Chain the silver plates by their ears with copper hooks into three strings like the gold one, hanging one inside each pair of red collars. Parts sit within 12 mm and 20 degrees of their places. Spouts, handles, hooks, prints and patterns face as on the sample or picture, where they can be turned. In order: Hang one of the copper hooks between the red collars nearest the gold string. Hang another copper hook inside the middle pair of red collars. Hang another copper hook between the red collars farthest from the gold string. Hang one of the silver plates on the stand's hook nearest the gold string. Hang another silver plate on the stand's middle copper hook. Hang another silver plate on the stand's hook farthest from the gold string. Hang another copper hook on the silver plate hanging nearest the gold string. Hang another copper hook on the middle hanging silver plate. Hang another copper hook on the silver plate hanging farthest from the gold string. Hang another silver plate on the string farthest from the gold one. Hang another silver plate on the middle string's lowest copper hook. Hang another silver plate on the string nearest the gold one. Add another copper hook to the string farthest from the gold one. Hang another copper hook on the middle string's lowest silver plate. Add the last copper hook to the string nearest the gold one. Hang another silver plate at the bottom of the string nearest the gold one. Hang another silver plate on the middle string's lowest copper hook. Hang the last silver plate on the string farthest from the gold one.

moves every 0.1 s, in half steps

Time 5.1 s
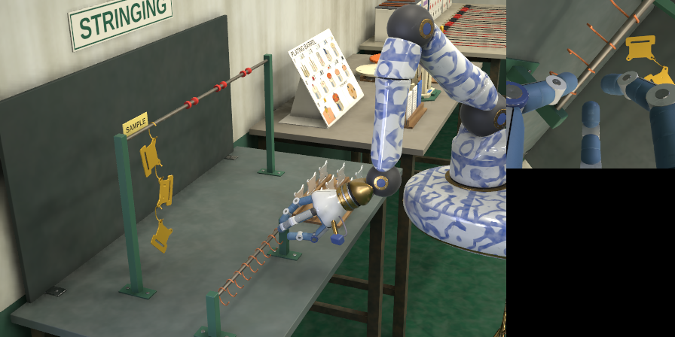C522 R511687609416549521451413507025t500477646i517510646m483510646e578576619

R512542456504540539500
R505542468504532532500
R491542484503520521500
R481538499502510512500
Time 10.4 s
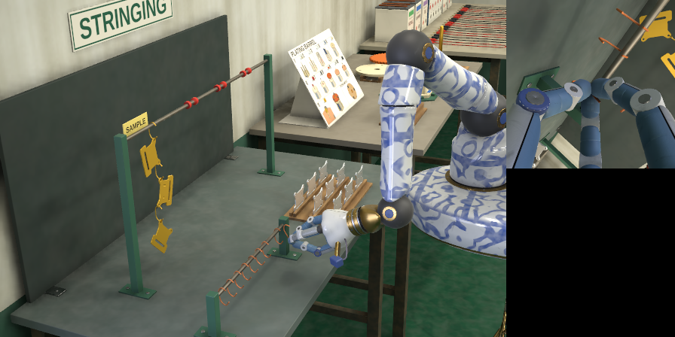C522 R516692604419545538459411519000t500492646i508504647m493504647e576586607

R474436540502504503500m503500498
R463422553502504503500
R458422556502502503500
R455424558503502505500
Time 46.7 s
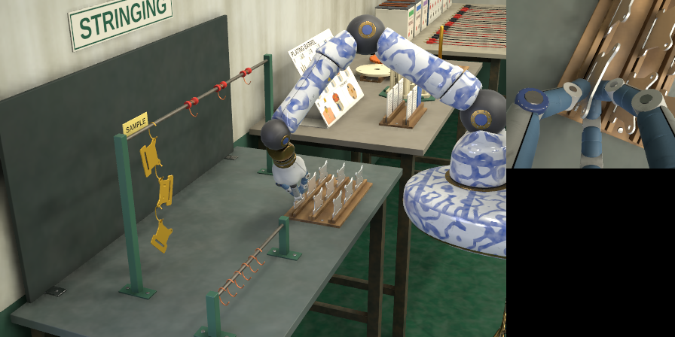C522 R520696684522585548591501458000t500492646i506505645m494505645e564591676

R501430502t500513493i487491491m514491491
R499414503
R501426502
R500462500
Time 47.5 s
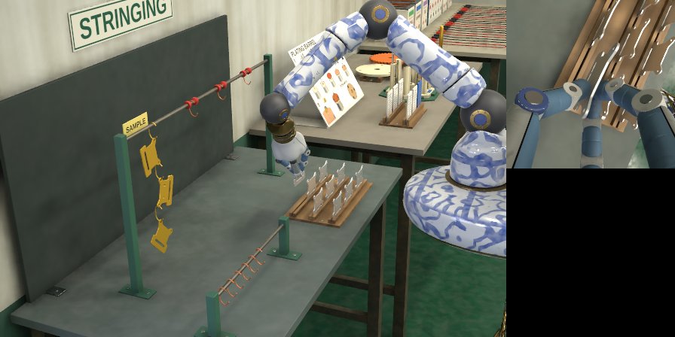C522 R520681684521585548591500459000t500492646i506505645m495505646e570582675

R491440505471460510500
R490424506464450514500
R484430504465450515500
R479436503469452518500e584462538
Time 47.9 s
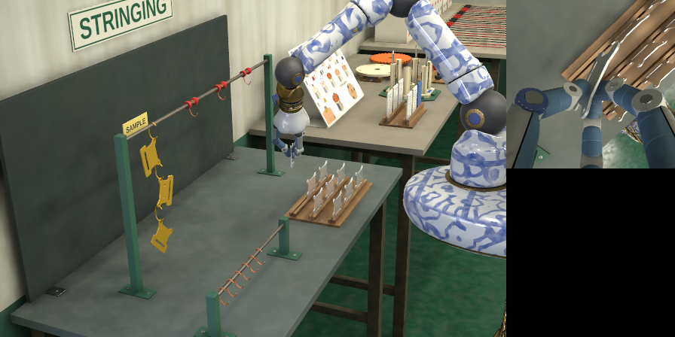C522 R517666684498595530600504492000t500492646i506505645m495505646e586570681

R476440502470452524500
R475446500471452526500m513490490
R471450498472454527500
R469456494473454529500
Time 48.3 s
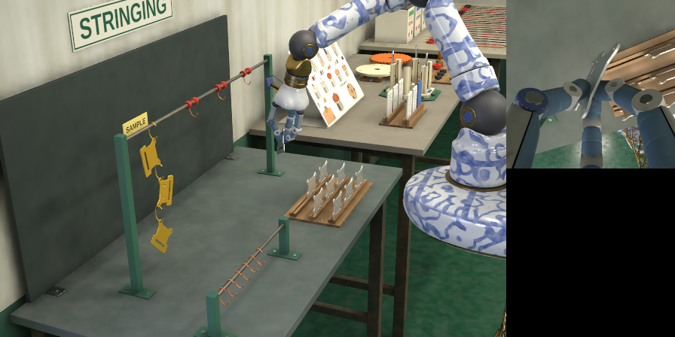C522 R510655684474596507594524523000t500491646i506505645m495505645e601566689

R467460494472454532500
R466462492473456534500
R465464490474458535500
R463466484473458538500
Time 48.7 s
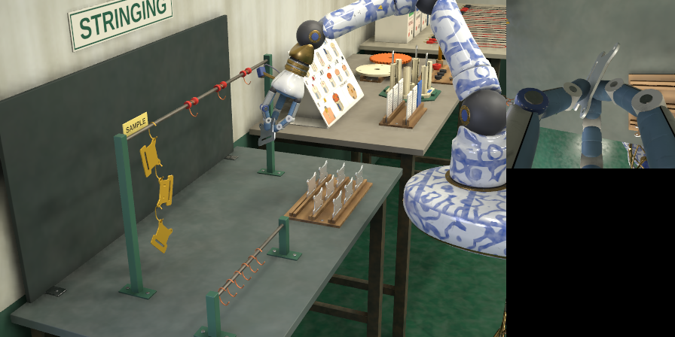C522 R503647681454586480575550543000t500491646i506505645m495505645e610573704

R461470483474458540500
R461472481474460540500
R461476476474464540500
R462476469474466543500
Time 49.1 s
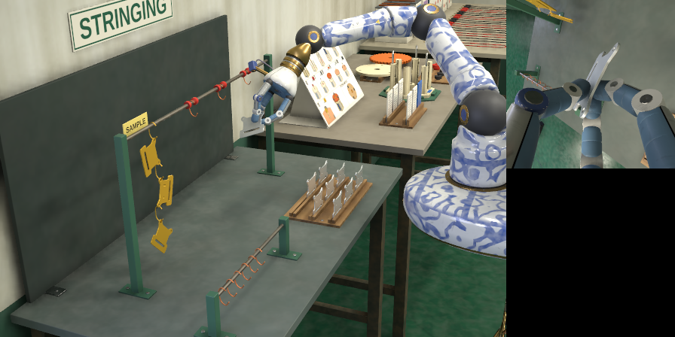C522 R495641676442566452544575549000t500491646i506505645m495505645e611593721

R461478464475468544500
R464480461476470546500
R465482455475474549500
R470484451475480549500
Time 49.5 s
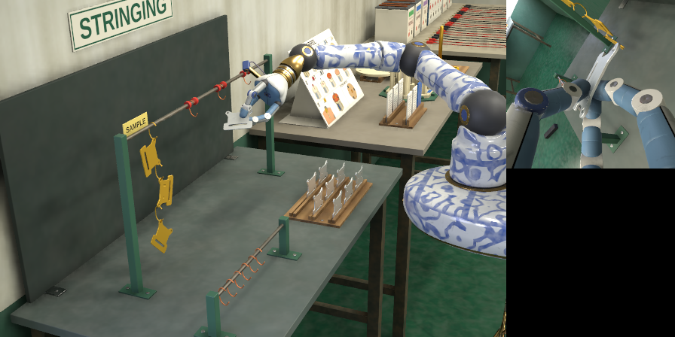C522 R487636667437535431507591540000t500491646i506505645m495505645e606620729

R471486445476484551500
R476486438475490553500
R479488434475496553500
R480490436478504550500
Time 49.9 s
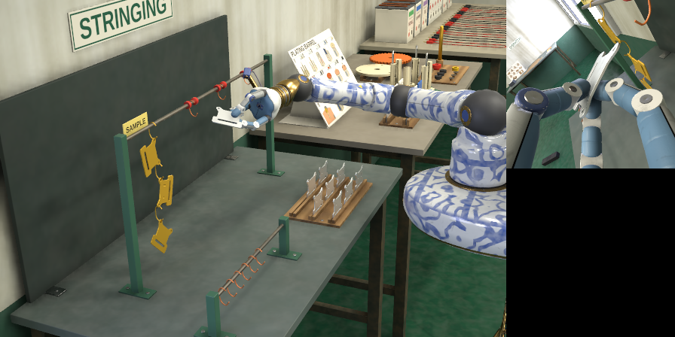C522 R482633655434500425471592525000t500491646i506505645m495505645e599649726

R478492441479506544500
R469494462485506534500
R457500485490504519500
R455504502496502509500
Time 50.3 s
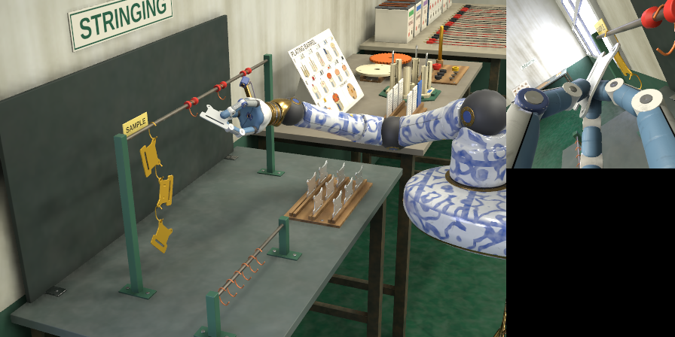C522 R474632649434480428454587519000t500491646i506505645m495505645e592669716

R461508508
R477506508
hold
hold
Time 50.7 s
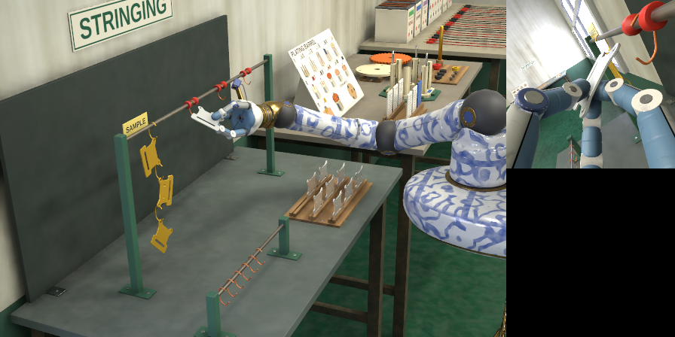C522 R470633650434479428453586519000t500491646i506505645m495505645e588671712

hold
R495506507e501496502
R492510514e500498500
R493512511e499502498
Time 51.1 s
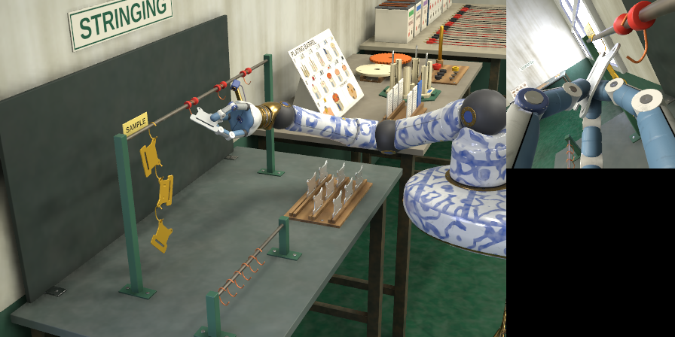C522 R469634652433479428453586519000t500491646i506505645m495505645e588670712

R495508503e499502498
R497504499
hold
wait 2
R500502500
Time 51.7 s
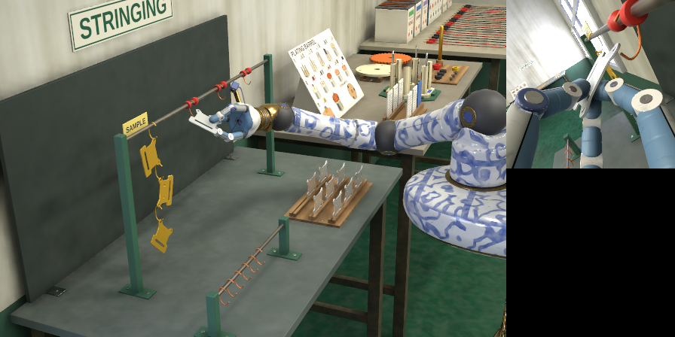C522 R469635652434480428453586519000t500491646i506505645m495505645e587671712

R498504501
R498504501e501498502
R498504501e502496503
R498504504e501498502
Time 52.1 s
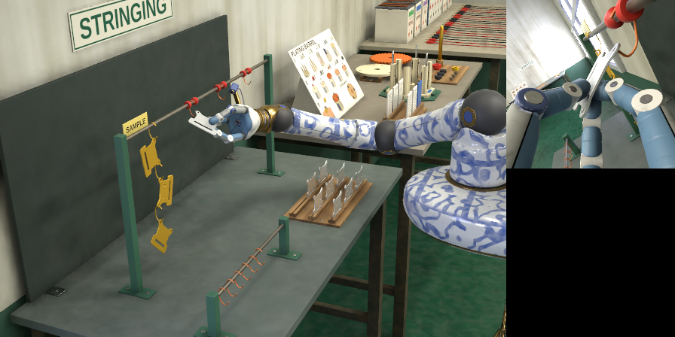C522 R468637652433480428453586519000t500491646i506505645m495505645e587671712

R497504502e502502499
R498504501e499502498
R498504501
hold
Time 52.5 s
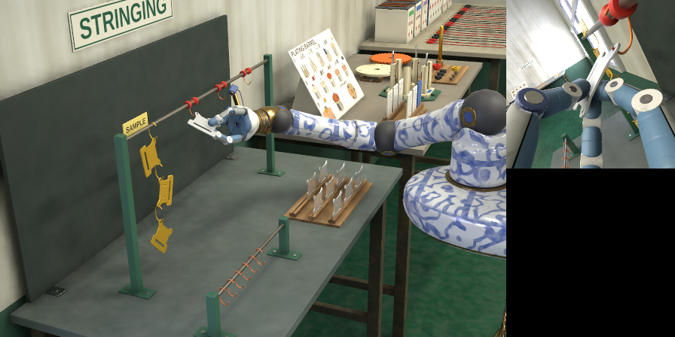C522 R468638653433480428453586519000t500491646i506505645m495505645e587671712

hold
hold
R495508503516504512500
R489516509533508522500
R483520514546510529500
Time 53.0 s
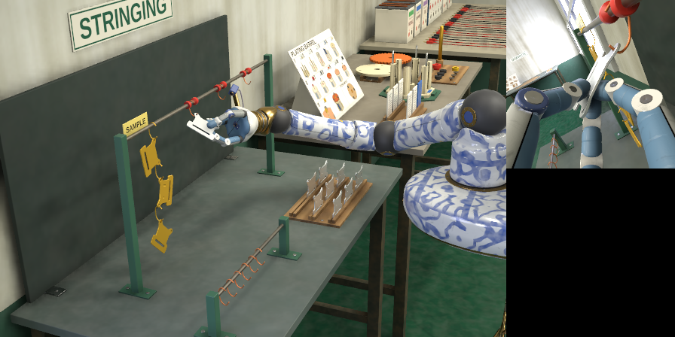C522 R467639653433483428448580530000t500491646i506505645m495505645e586671711

R481518520551510533500e491476508
R479516524555510536500e489462513
R475512525555510536500e491462512
R477508525556510535500
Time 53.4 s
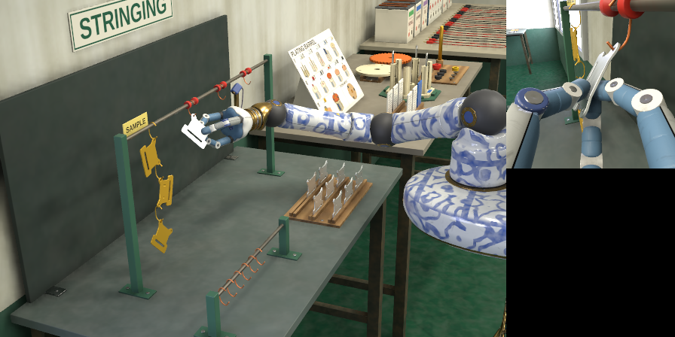C522 R462643658431494428435548559000t500491646i506505645m495505645e585665713

R482506522556510535500
R488502519551510533500
R490500515544510528500t500510495i490493493m510493493
R493498508526506517500t500503498i496498498m504498498
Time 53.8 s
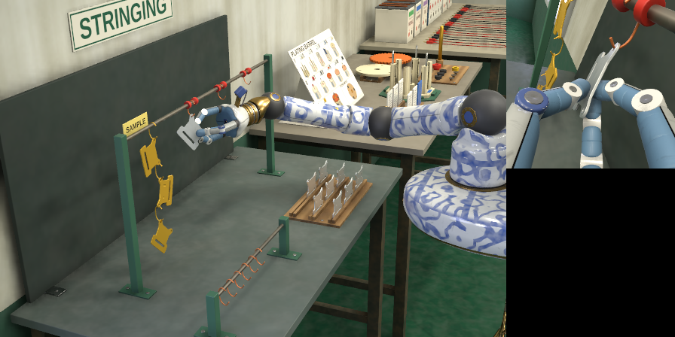C522 R459644662426504433433508574000t500491647i506505645m495505645e584661715

R498498504510502506500t500499500i501500500m499500500
Rt500499500i501501500m499500500
Rt500499500i502501500m498501500
Rt500498500i502501500
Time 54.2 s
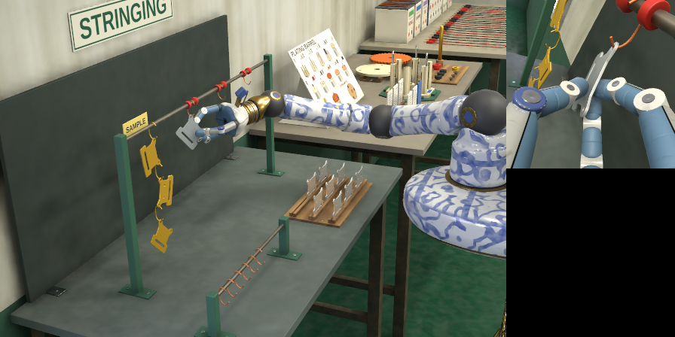C522 R459644662425505434434502575004t500489647i508506646m493506646e584660715

Rt500494499i505502500m495503500
Rt500494499i505502500m493503500
Ri505502501m494502501
Ri503501501
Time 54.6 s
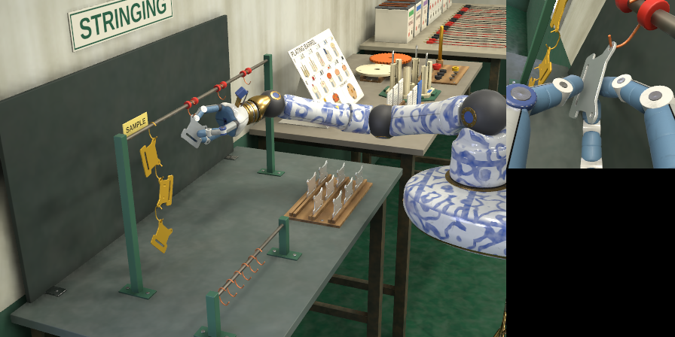C522 R459644662425505434434503575016t500483646i513508646m487509646e584660715

hold
Rm499500500
Ri501500500
hold
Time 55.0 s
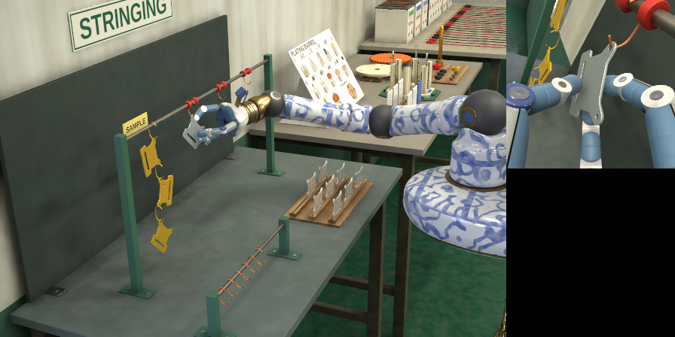C522 R459644662425505434434503575018t500483646i514508646m486509646e584660715

hold
hold
R515508514
R532514528
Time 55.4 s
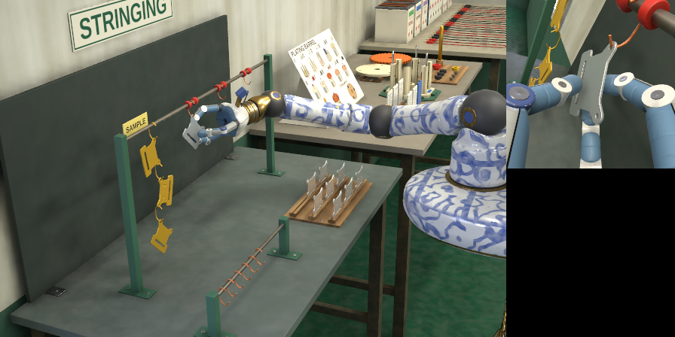C522 R460645663425505434434503575018t500483646i515508646m485509646e585661715

R546510532e547510526
R552504523e554492534
R563494515499500494500
R569488509498502485500t500499500i501501500m499501500
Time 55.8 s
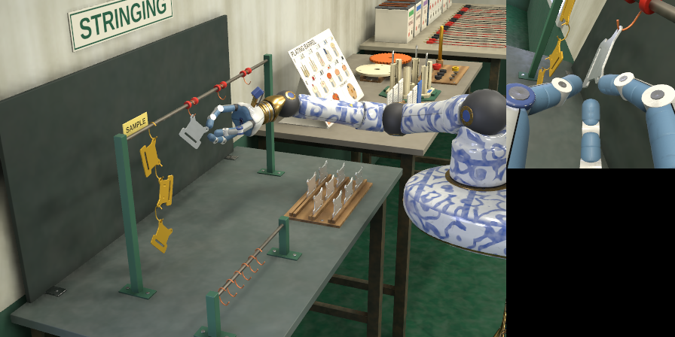C522 R470646668425505434434504575018t500483646i515508646m485509646e596660722

R567490508496504468500
R558496513492508454500
R553502520491514443500m499500500
R551506524490520439500e545338518
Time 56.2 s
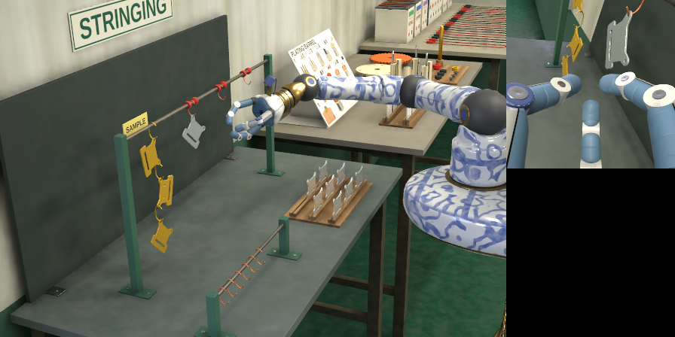C522 R483645671425523438444526579020t500482646i516509646m485509646e608640731

R548510528492526438500e541330500
R546512529494532441500
R546514529496538445500
R545516530498542448500
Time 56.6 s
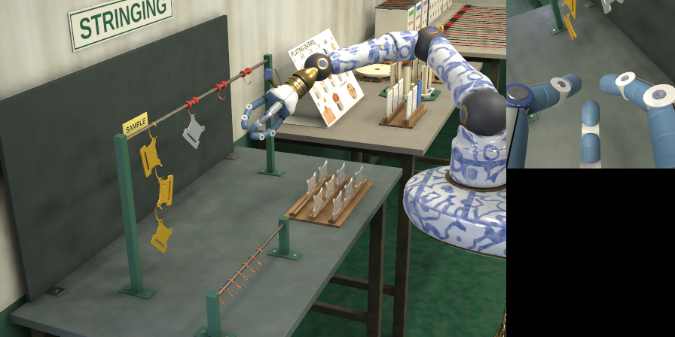C522 R493648677428551452477548585021t500482646i516509646m484509646e616606728

R543518531499544450500
R540520530501546453500
R539522528502550455500
R539524528503552457500
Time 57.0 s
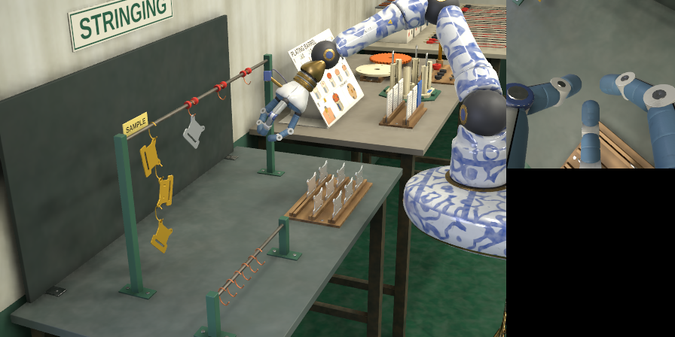C522 R502653684437573474522549584021t500482646i516509646m484509646e617580712

R538526531505554460500e474420409
R536528530508554461500
R535530529510556465500
R532530528509556467500
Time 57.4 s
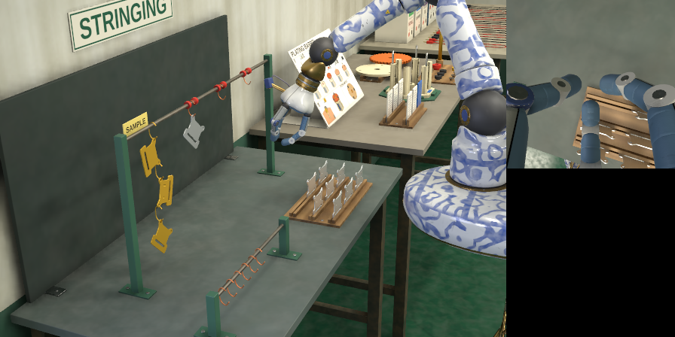C522 R510659690454589498564535569021t500482646i516509646m484509646e611565694

R532532528510558469500
R532536528513558470500
R531538526516558472500
R532540523516560475500
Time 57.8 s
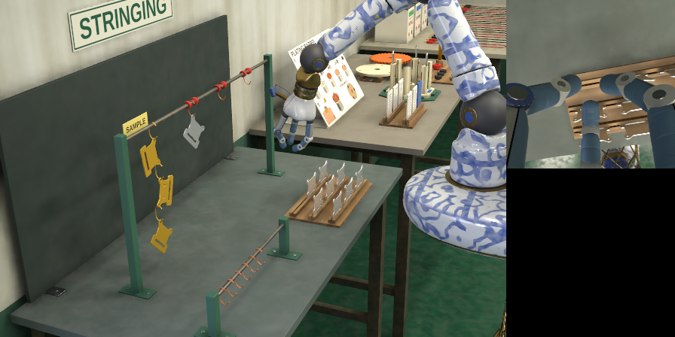C522 R517667697476595519591515538021t500482646i516509646m484509646e601563684

R532544523518562478500
R532548523521562481500
R531550522525562483500
R530552520527560487500
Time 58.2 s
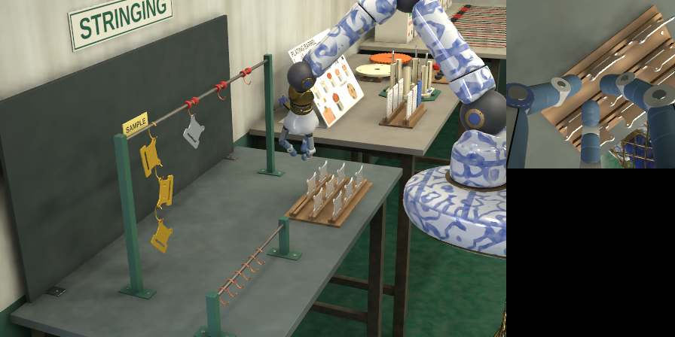C522 R525676702502593537600500495021t500482646i516509646m484509646e588568680

R528554516527556491500
R526556513525550495500
R517558509519534496500
R510556506510518497500
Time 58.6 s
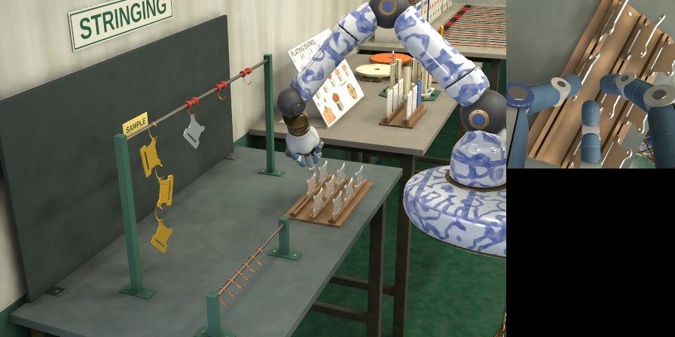C522 R530687705521586547592500460021t500482646i516509646m484509646e576577678

R505536502
hold
R502502499501500502500
hold
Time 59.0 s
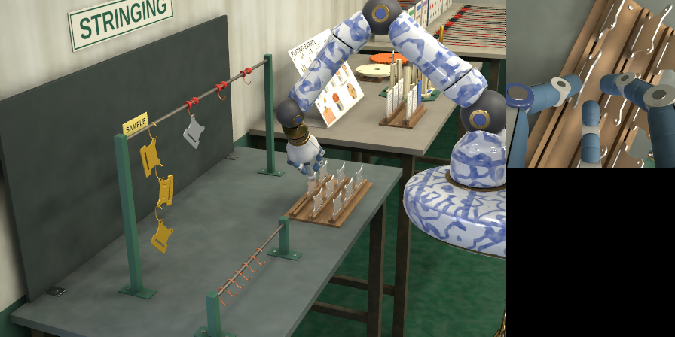C522 R531692706522585548591500458021t500482646i516509646m484509646e573580678

hold
R497516499
R496534500501500502500
R497540499
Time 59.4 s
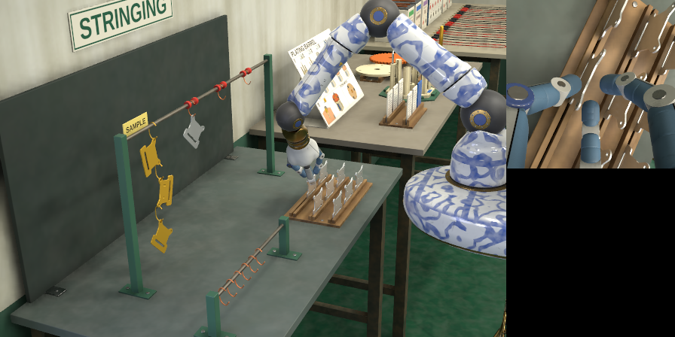C522 R530695706522585548590501457021t500482646i516509646m484509646e572582678

R500534500t500502500i499499500m502499500
R500526500t500502499i496497498m504498498
R500518500t500501500i499499500m501499500
R500508500t500502499i496498498m504498498
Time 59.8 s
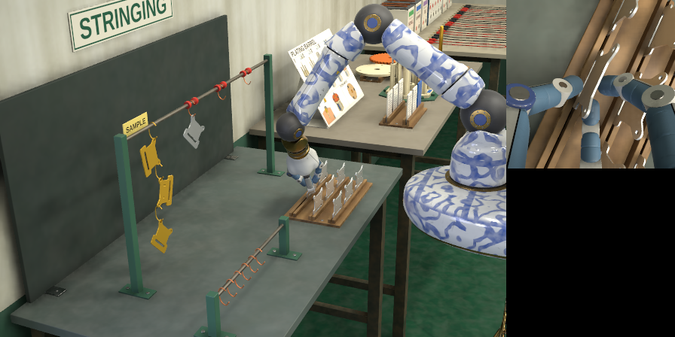C522 R530701706522585548591501458016t500483646i513508646m486508646e569585679

Rt500507498i491495496m509495496
R500500500t500500501i499499500m501500500
Rt500502499i497498499m503498499
Rt500500502i502501503m498501503
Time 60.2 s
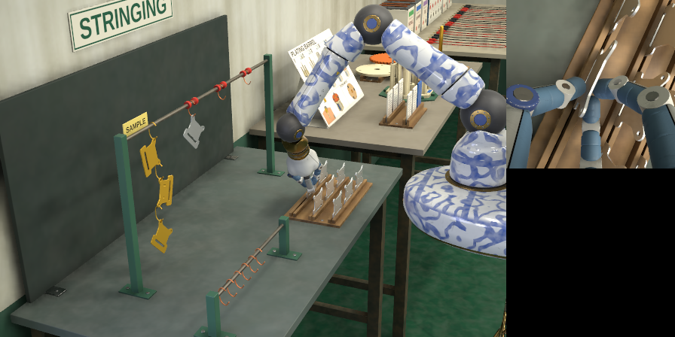C522 R530701706522585548591501458009t500486645i510505644m490506644e569585679

Rt500503501i500500502m500500502
Ri499500502m501499502
Rt500504501i497498501m503498501
Rt500505500i496498500m504498500
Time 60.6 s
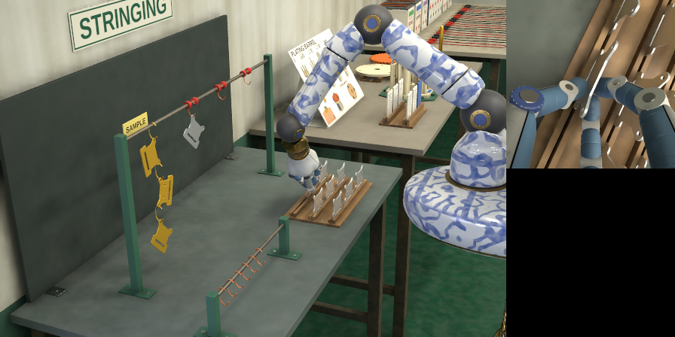C522 R530701706522585548591501458006t500488647i509506647m491506647e569585679

Rt500500499i495497500m505497500
Rt500503499i498498499m502498499
Rt500508496i493495495m507494495
Rt500514494i488492491m512492491
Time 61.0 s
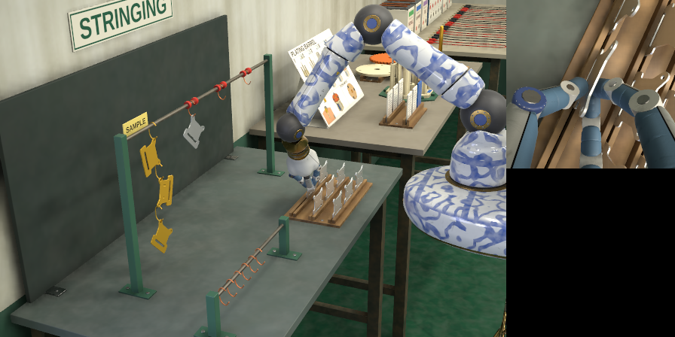C522 R530701706522585548591501458002t500490647i507504647m493505647e569585679

Rt500515492i485490489m515490489
hold
R500494500
R500482500
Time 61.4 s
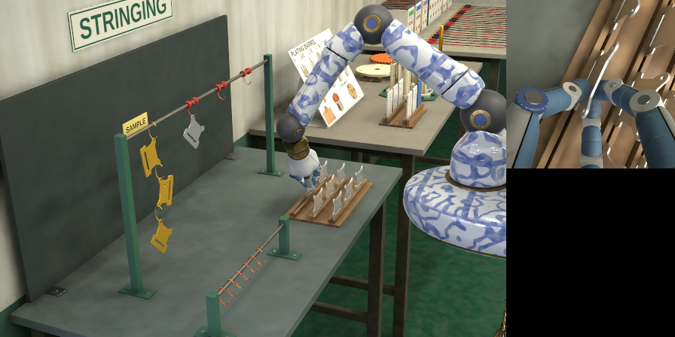C522 R530701706522585548591501458000t500491647i506504646m494505646e569585679

R500464500
R500446500
R500430500
R502416499
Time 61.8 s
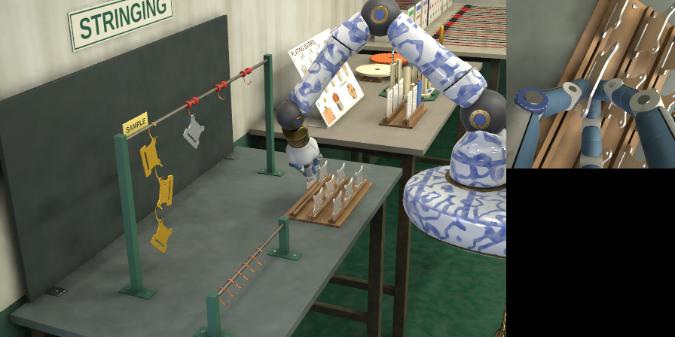C522 R530691706521585548591501458000t500491647i506504646m494505646e574579678

R501428502
R501460502
Ri487489490m513489490
hold
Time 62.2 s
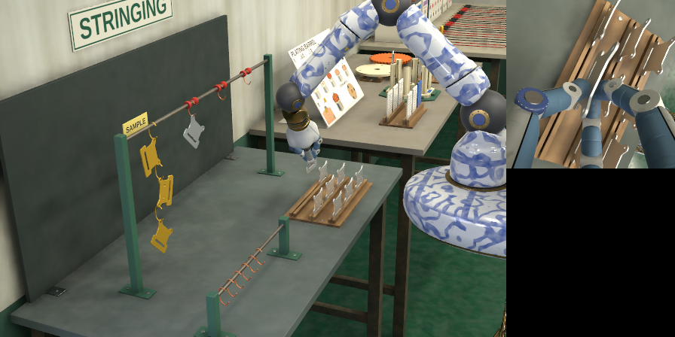C522 R530681706521585548591501458000t500491647i506504646m494504646e578574676

hold
R486486499487484510500
R470470496472466520500
R466460496467458528500
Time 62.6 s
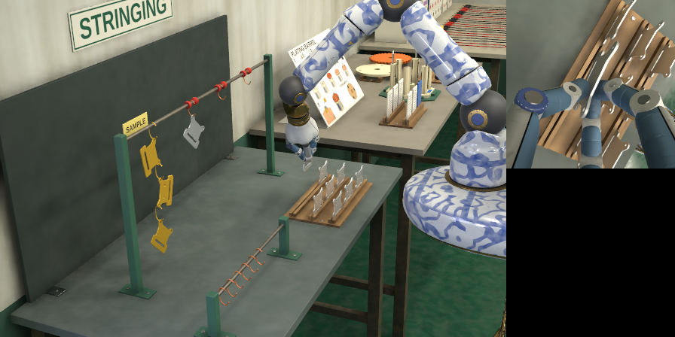C522 R527679705511590542595504468000t500491647i506504646m494504646e584571678

R463460496468458529500
R462460494470456533500
R463460496471456535500
R465460495474456535500
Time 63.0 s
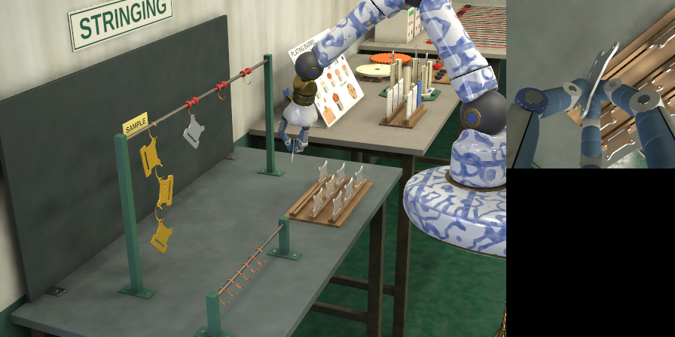C522 R519670704480595522598521496000t500491647i506504646m494504646e598564683

R461460492477456536500e567504561
R462462489481456539500e571522584
R465462488482458540500i488488490m512489490e575546604
R467458487481458543500e578566612
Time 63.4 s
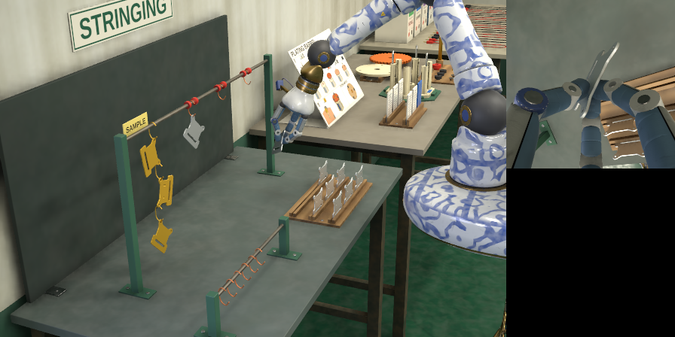C522 R510662701453588499587546520000t500491647i506504646m494504646e611568699

R469456486482458545500e573586613
R471458485483458547500e566602608
R473458481484460548500e556620599
R476458479485462550500t500514492m511489491e547636591
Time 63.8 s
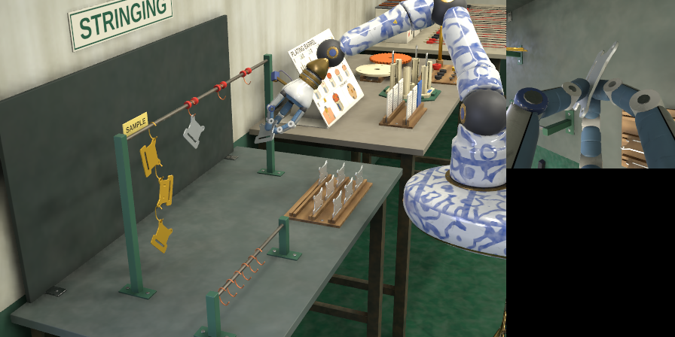C522 R504653697432569474560572535000t500491647i506504646m494504646e624587719

R478460478485464550500e537656580
R480460477486468552500e523666565
R482462476486470552500
R485464474487472554500
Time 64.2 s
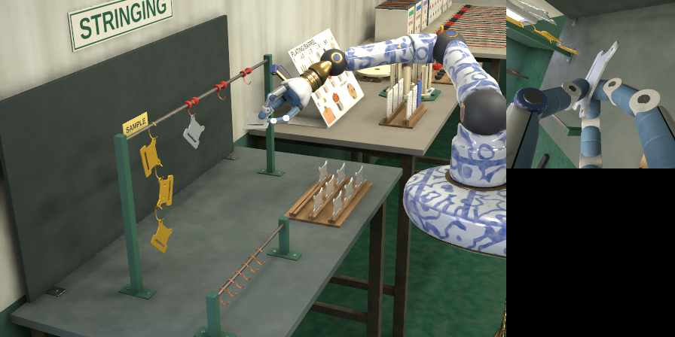C522 R500644692422540452523590537000t500491647i506504646m494504646e630618733

R484466472487474554500
R486468471486476556500
R486468471486480556500e462664473
R483472475485484555500e452644460
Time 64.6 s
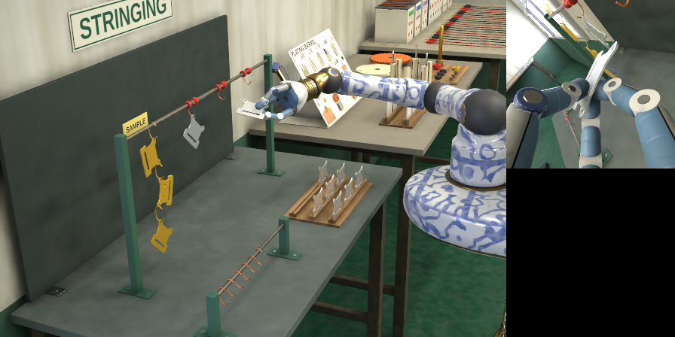C522 R497637687423505437481593530000t500491647i506504646m494504646e625653732

R478476478486486549500
R468486488488490536500
R458494499492494523500e444540470
R454502508e452508484
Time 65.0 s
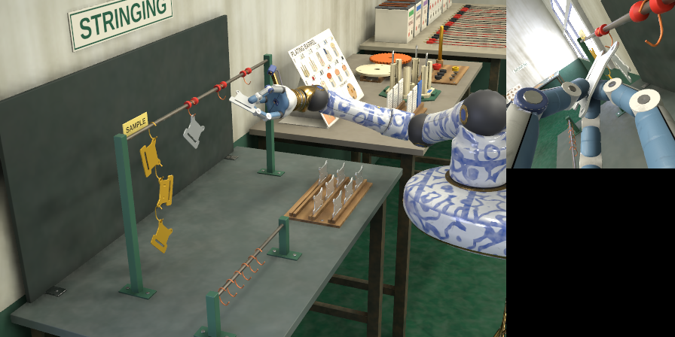C522 R491634684429481432456587521000t500491647i506504646m494504646e613671724

R459506512t500515492i489488491m510489492e462496489
R474504508e478498494
R492500502e495500498
Re503500501
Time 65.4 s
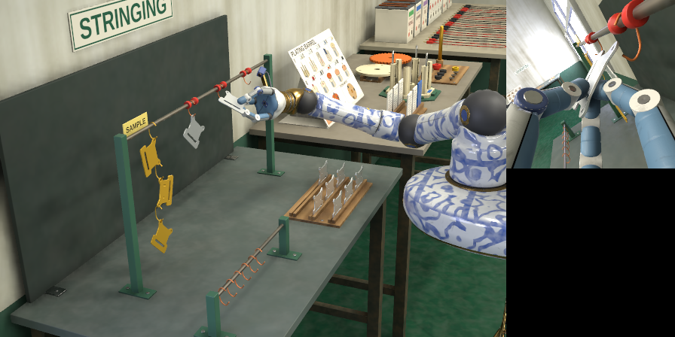C522 R485635686430480432455587521000t500491647i506504646m494504646e607670722

hold
R500500500
R497502499
R495504496
